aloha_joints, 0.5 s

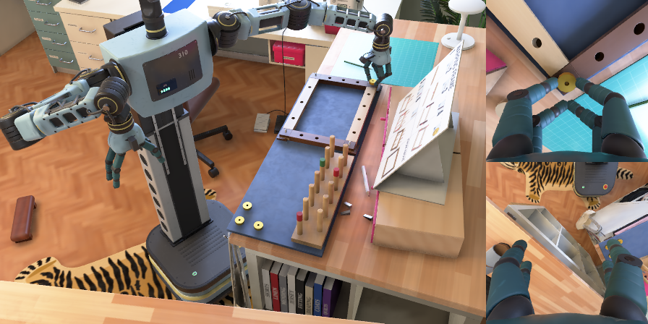R joints 116 69 -88 110 109 -111 -45, 401 -299 1218, 0 0 -100, 0 100 0, 112, tips 19 -66 131, 19 66 131, -19 66 131, -19 -66 131. L joints 66 82 -78 45 -83 79 132, 349 714 971, 0 0 -100, -99 16 0, 21, tips 19 18 130, 19 -19 131, -19 -5 126, -19 7 127. Torso joints 768. Base. Camera 1314 -574 2049, -61 40 -69, 62 78 -9
[1.150, 1.438, -1.363, 0.777, -1.454, 1.384, 2.308, 0.19, 0.019, 0.018, 0.130, 0.019, -0.019, 0.131, -0.019, -0.005, 0.126, -0.019, 0.007, 0.127, 2.022, 1.201, -1.534, 1.928, 1.898, -1.936, -0.780, 1.00, 0.019, -0.066, 0.131, 0.019, 0.066, 0.131, -0.019, 0.066, 0.131, -0.019, -0.066, 0.131, 0.768, 0.000, 0.000, 0.000]

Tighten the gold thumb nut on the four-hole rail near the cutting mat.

[1.124, 1.434, -1.314, 0.845, -1.483, 1.392, 1.006, 0.06, 0.018, 0.007, 0.126, 0.019, 0.000, 0.124, -0.019, 0.000, 0.124, -0.019, 0.002, 0.125, 2.022, 1.203, -1.534, 1.930, 1.899, -1.936, -0.779, 1.00, 0.019, -0.066, 0.131, 0.019, 0.066, 0.131, -0.019, 0.066, 0.131, -0.019, -0.066, 0.131, 0.768, 0.000, 0.000, 0.000]
